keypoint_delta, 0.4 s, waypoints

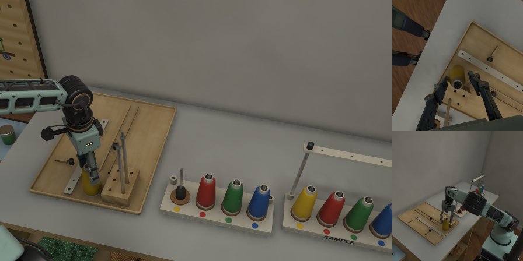R -244 924 721, 0 100 -1, -55 1 83, 62. Base. Camera 1028, 4 72 69, 100 -6 0

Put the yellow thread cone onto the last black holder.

R500500501485500523515500477 B500500500
